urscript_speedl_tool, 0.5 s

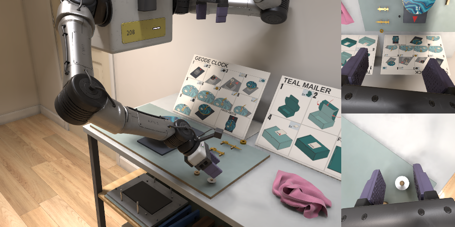R 145 598 885, 71 70 0, -1 0 -100, 50. L 141 167 1170, -3 100 -5, -56 2 83, 94. Base. Camera 670, 0 42 91, 100 -1 0

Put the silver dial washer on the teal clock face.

speedl(in_tool([-0.038, 0.004, 0.037, 0.00, 0.00, 0.00]), a=5) # right
rq_move(120) # right
speedl(in_tool([0.000, 0.000, 0.000, 0.00, 0.00, 0.00]), a=5) # left
rq_move(0) # left
set_base([0.000, 0.000, 0.000])
